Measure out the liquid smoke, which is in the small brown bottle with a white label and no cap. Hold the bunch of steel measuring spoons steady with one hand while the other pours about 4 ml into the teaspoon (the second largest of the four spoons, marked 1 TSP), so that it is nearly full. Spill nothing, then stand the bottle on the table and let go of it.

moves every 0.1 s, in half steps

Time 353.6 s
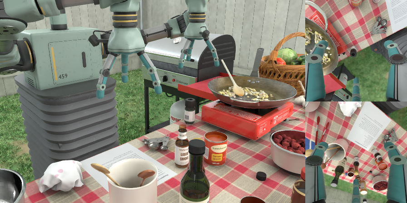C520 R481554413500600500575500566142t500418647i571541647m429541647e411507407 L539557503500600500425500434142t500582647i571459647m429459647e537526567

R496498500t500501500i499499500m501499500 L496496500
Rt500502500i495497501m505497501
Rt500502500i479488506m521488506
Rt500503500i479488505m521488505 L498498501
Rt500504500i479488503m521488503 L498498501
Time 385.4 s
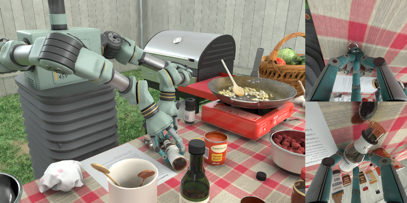C520 R517621443553583482585450517046t500458655i521513646m477513647e438533420 L507629484491598483599507485007t500512647i509494646m490494646e532585560

hold
hold
hold
Li503499501
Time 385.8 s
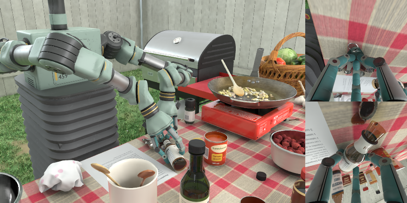C520 R516621443553583482585450517046t500458655i521513646m477513647e437533420 L507629484491598483599507485007t500512647i510494646m490494646e532585560

hold
hold
hold
R499498498497500499500
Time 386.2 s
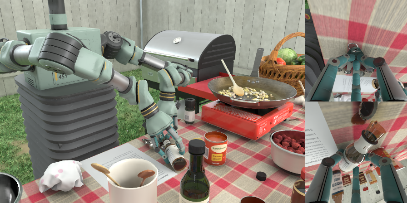C520 R516621443553583482585450517046t500458655i521513646m477513647e437533420 L507629484491598483599507485007t500511647i510494646m490494646e532585560

R498500496495500498500
R498500496494500496500
hold
R496496502502500499500
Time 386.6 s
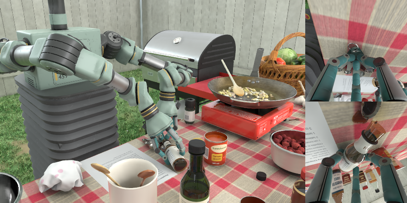C520 R517622443554582480584449519046t500458655i521513646m477513647e438534420 L507629484491598483599507485007t500511647i510494646m490494646e532585560

R495494504505500502500
R495492504 Li503499502
hold
hold
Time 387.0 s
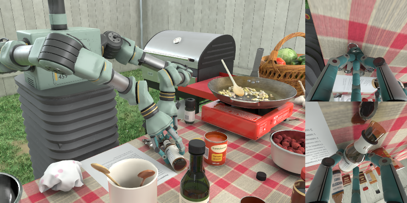C520 R516621443553583482584449518046t500458655i521513646m477513647e437533420 L507629484491598483599507485007t500511647i510494647m490494646e532585560

hold
hold
hold
hold
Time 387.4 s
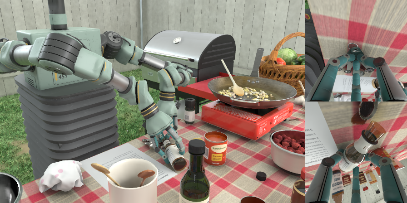C520 R516621443553583482584449517046t500458655i521513646m477513647e437533420 L507629484491598483599507485007t500511647i510494647m490494646e532585560

hold
Lt500502500
hold
R496496502503500501500
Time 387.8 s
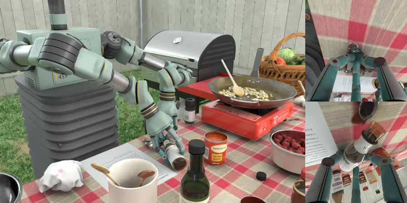C520 R516621443553583482584449518046t500458655i521513646m477513647e437533420 L507629484491598483599507485008t500512646i510494647m490494646e532585560

R497492504508500503500
R497492504508500503500 Lt500501501i504498501
hold
R496496502503500501500
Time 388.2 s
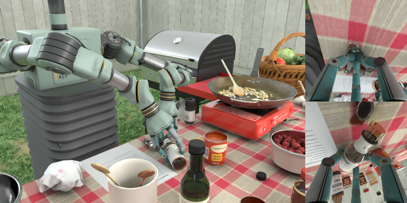C520 R516621444552584485585450516046t500458655i521513646m477513647e437533419 L507629484491598483599507485008t500512646i510494646m490494646e532585560

Lt500501501
R496496500
Lt500501501
hold
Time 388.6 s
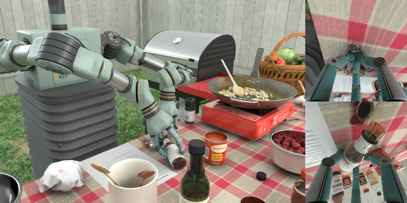C520 R516621444552584485585450515046t500458655i521513646m477513647e437533419 L507629484491598483599507485008t500512647i511494646m490494646e532585560

hold
Li502499502
hold
hold
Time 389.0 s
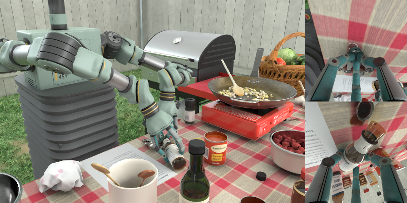C520 R516621444552584485585450515046t500458655i521513646m477513647e437533419 L507628484491598483599507485008t500512647i511494647m490494646e532585560

hold
Li502499501
hold
hold
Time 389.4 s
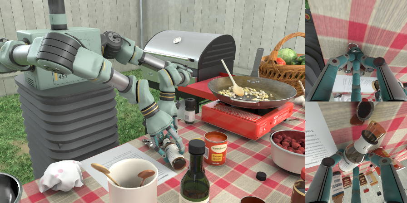C520 R516621444552584485585450515046t500458655i521513646m477513647e437533419 L507628484491598483599507485008t500512647i511494647m490494646e532585560

hold
hold
hold
hold
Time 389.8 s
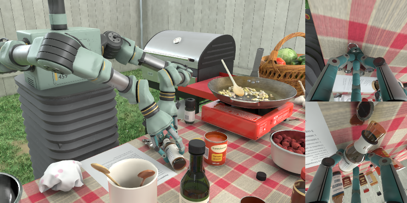C520 R516621444552584485585450515046t500458655i521513646m477513647e437533419 L507628484491598483599507485008t500512647i511494647m490494646e532585560

hold
Lt500501500
hold
Li501500501
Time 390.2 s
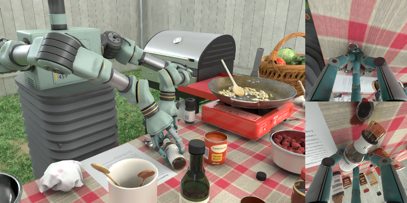C520 R516621444552584485585450515046t500458655i521513646m477513647e437533419 L507629485491598483599507485008t500512647i510494647m490494646e532585560

hold
Lt500499500
Lt500499500
hold
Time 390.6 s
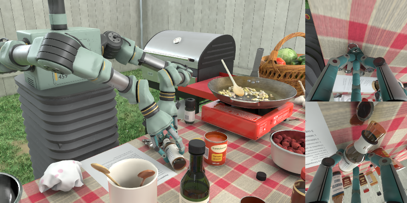C520 R516621444552584485585450515046t500458655i521513646m477513647e437533419 L507629485491598483599507485007t500511646i510494647m490494646e532585560

Li502499501
Lt500501500
hold
hold
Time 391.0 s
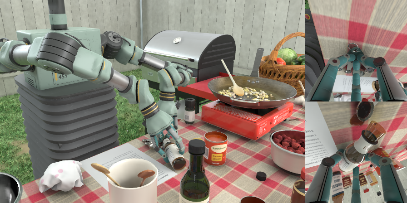C520 R516621444552584485585450515046t500458655i521513646m477513647e437533419 L507629485491598483599507485007t500511646i510495647m490494646e532585560

hold
Li503499501
Lt500501501
hold
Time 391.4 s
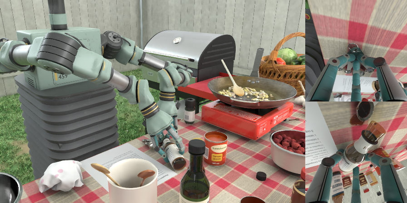C520 R516621444552584485585450515046t500458655i521513646m477513647e437533419 L507629485491598483599507485007t500511646i510494646m490494646e532585560

hold
Li503499501
hold
hold
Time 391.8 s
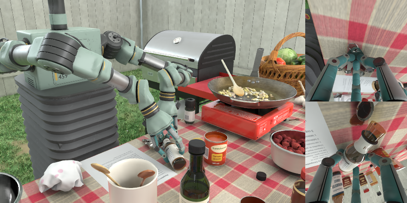C520 R516621444552584485585450515046t500458655i521513646m477513647e437533419 L507629484491598483599507485007t500511646i510494646m490494646e532585560

hold
Lt500502501
hold
hold
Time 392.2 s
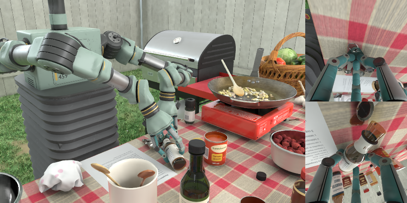C520 R516621444552584485585450515046t500458655i521513646m477513647e437533419 L507629484491598483599507485007t500511646i510494646m490494646e532585560

R496498502497500499500 Li503499502
R496498502495500498500
R497500504492500497500
R496500502492500497500
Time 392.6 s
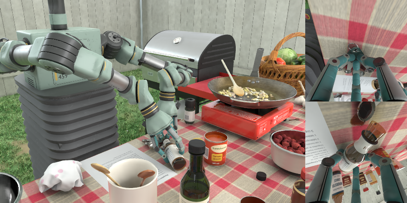C520 R516621444553583483585450517046t500458655i521513646m477513647e437533419 L507629485491598483599507485007t500511646i510494647m490494646e532585560

R496500502492500497500 Lt500502501
R496500502492500497500
Lt500503501
hold
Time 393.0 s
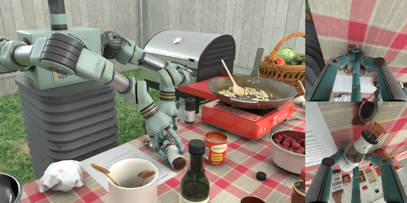C520 R516622444554582479584449519046t500458655i521513646m477513647e438534420 L507629485491598483599507485007t500511646i510494647m490494646e532585560

hold
hold
Li503498502
R498496501502500499500
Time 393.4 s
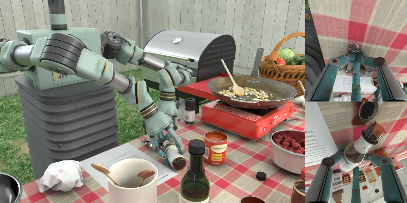C520 R516622444554582479584449519046t500458655i521513646m477513647e438534421 L507629485491598483599507485008t500512646i510495647m490494646e532585560

R498494501505500502500
R498492501508500503500
Lt500502501
R496492502
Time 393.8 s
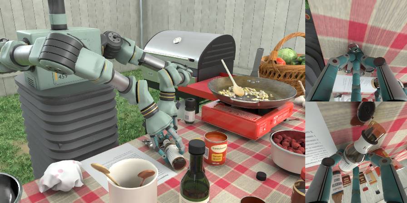C520 R516621444553583482585450517046t500458655i521513646m477513647e438533420 L507629485491598483599507485008t500512646i510495647m490494646e532585560

hold
hold
Li503497501
hold
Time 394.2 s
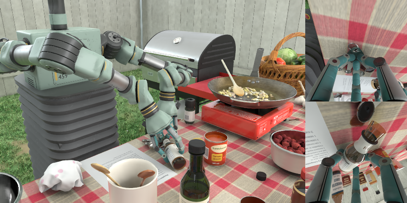C520 R516621444553583482585450517046t500458655i521513646m477513647e438533420 L507629485491598483599507485008t500512646i510494647m490494646e532585560

hold
hold
Lt500502501
Li501500501
